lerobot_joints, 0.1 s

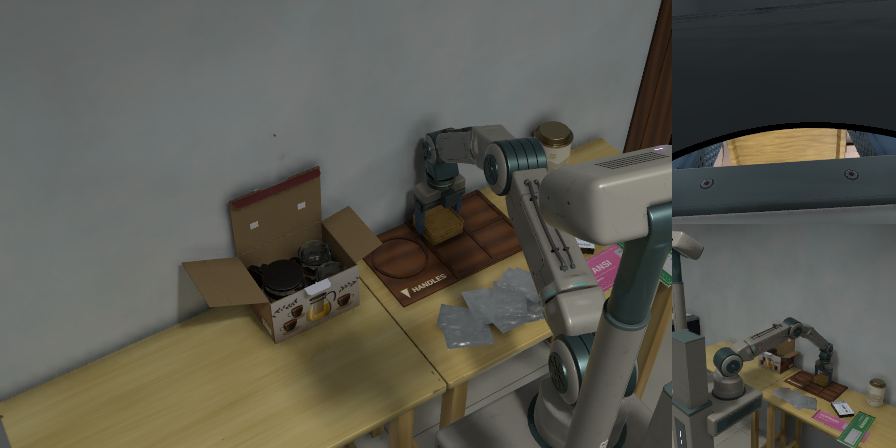R joints 17 67 6 60 -8 52 -11, 707 -160 783, 0 0 -100, 2 -100 0, 90. Torso joints 527. Base. Camera -489 733 2214, 64 -33 -70, -49 -87 -3
{"j1.pos": 17.0, "j2.pos": 67.3, "j3.pos": 6.5, "j4.pos": 60.4, "j5.pos": -7.6, "j6.pos": 52.4, "j7.pos": -11.3, "grip.pos": 82, "t1.pos": 527.0, "forward.pos": 0.0, "left.pos": 0.0, "turn_left.pos": 0.0}

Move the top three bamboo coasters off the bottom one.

{"j1.pos": 17.5, "j2.pos": 67.0, "j3.pos": 6.5, "j4.pos": 60.0, "j5.pos": -7.6, "j6.pos": 53.1, "j7.pos": -11.8, "grip.pos": 74, "t1.pos": 527.1, "forward.pos": -0.1, "left.pos": 0.0, "turn_left.pos": 0.0}
